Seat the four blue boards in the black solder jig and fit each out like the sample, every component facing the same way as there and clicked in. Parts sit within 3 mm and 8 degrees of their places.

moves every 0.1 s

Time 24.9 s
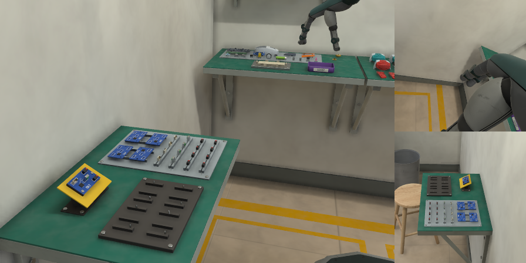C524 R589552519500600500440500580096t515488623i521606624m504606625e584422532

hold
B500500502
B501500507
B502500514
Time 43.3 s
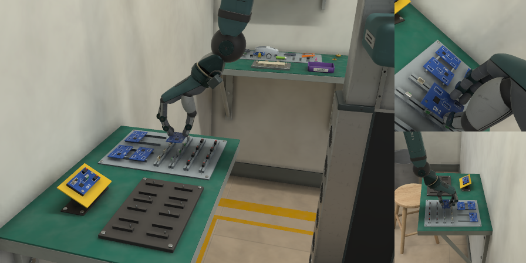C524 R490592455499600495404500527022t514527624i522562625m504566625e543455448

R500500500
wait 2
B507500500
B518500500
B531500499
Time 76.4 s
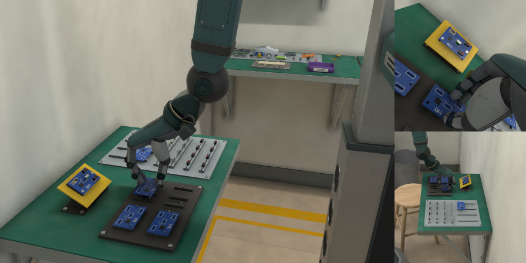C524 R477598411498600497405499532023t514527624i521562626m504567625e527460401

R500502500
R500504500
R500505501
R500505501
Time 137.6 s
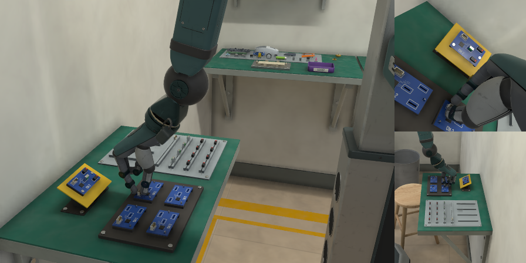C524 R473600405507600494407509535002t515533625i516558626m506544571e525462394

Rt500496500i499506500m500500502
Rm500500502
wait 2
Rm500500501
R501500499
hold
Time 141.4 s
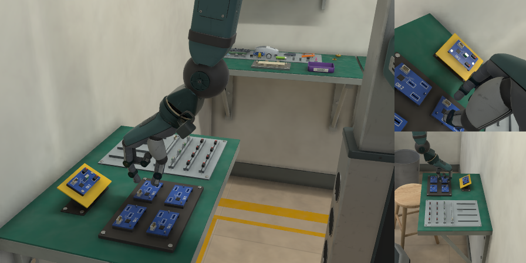C524 R477593404500600500404500529010t515529625i515565626m507544574e528456392

R488505528501504500500
R490507523
hold
hold
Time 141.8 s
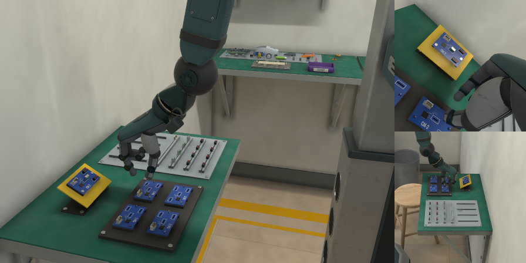C524 R473595412500600501405500532009t515529625i515564625m507544574e527458396

R501500500500500500500
R500500501 B499500500
B493500500
B482500500
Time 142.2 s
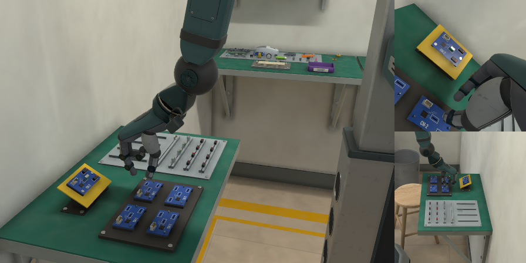C524 R473595413501600501405500532009t515529625i515564625m507544574e528458397

B469500500
B456500501
B446500501
B440500501
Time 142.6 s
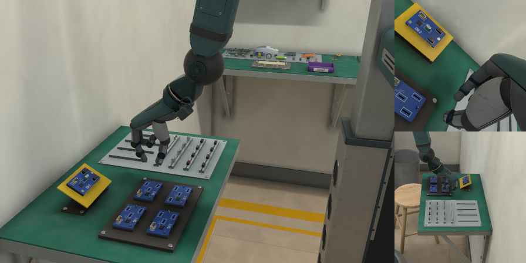C524 R478595429501600501405500532009t515529625i515564625m507544574e532458414

B436500501
B434500501
B436500500
B441500500
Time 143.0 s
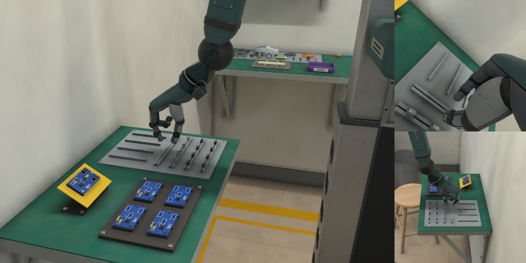C524 R484595452501600501405500532009t515529625i515564625m507544574e539458440

B449500500
B459500501
B471500500
B484500500
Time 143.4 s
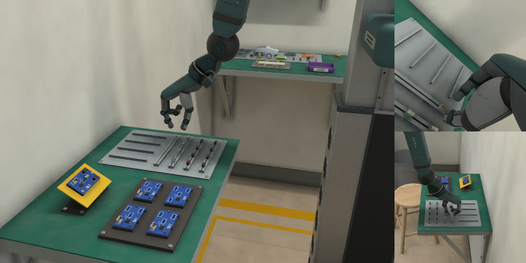C524 R489595472500600501405500532009t515529625i515564625m507544574e543458457

hold
hold
hold
hold
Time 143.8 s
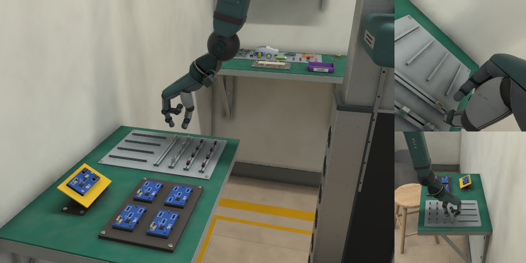C524 R489595473501600501405500532009t515529625i515564625m507544574e543458458

hold
hold
hold
R496507496499500500500t500504499i500497499
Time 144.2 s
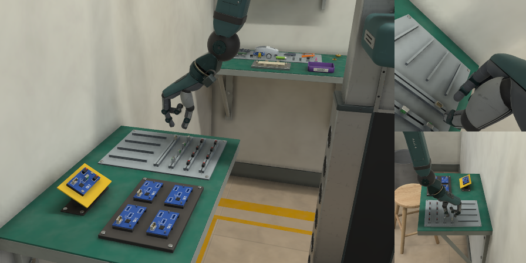C524 R489595474501600501405500532009t515529625i515564625m507544574e543458458

R493514492498501501500t501513496i502488496m500500498
R494516493t501506499i501495499m500500499
R498512497t501513496i502489496m500500498
R500509499t502519492i503482492m500500497
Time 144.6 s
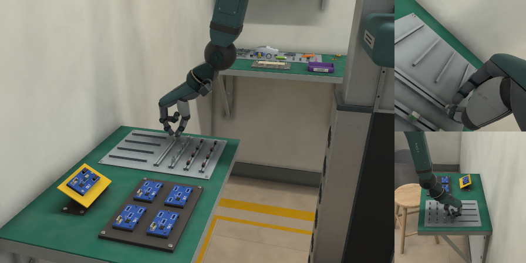C524 R487600471500600499406500533000t516539622i517555623m507544573e540464458

R500505500t500499500i500502501m500500501
R500503500t500499501i498501501m500500499
Rt499493503i495509503m500500502
Rt499497502i498503501m499500500
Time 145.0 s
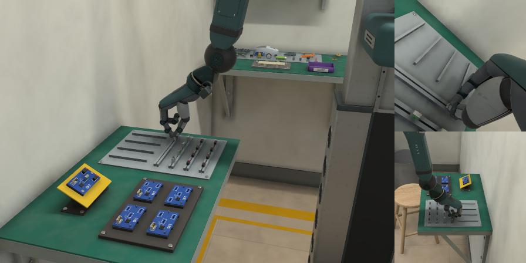C524 R487601472499600499406500533000t516543621i517554623m507544572e540464458

Rm500500498
Rt499489502i499505501m500500502
R500498500t499488502m500500502
R500493500t500491501
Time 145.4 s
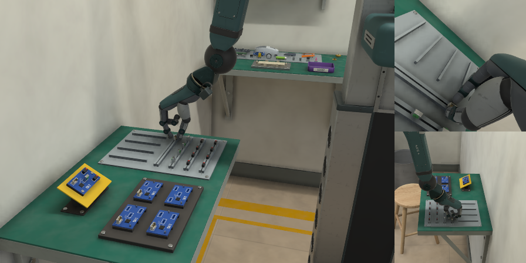C524 R487602472500600499406500533005t515532624i516560625m506544574e540465458

Rt500498500
R500497500
R500499500t500502500
hold
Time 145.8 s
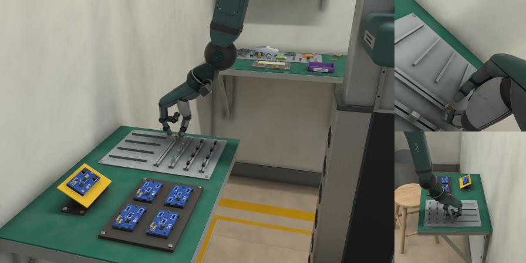C524 R487600472500600499406500533007t515531624i515561625m506544574e541463458

hold
R500504499
R500507499
R500506499
hold
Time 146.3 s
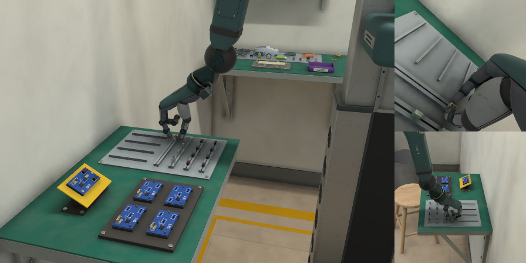C524 R487602471500600499406500533007t515531624i515561625m506544574e540465458

R500500500
hold
Rt500505500i500497500
hold
Rt500505500i500496500
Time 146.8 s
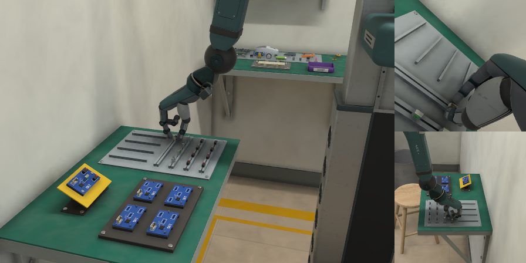C524 R487602471500600499406500533002t515534624i516559625m506544574e540465458

Rt500505500i500496500
Rt500505500i500496500
Rt500505500i500496500
Rt500505500i500496500
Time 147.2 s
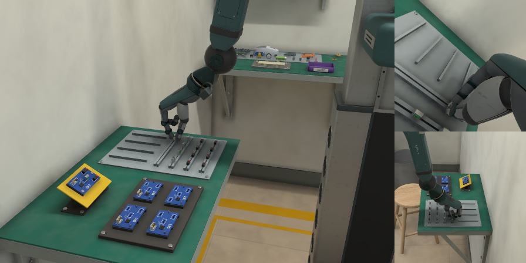C524 R487602471500600499406500533000t515539625i516556625m506544574e540465458

Rt500502499i500499500
Rt500504499i500498499m500500499
Rm500500498
Rm500500497
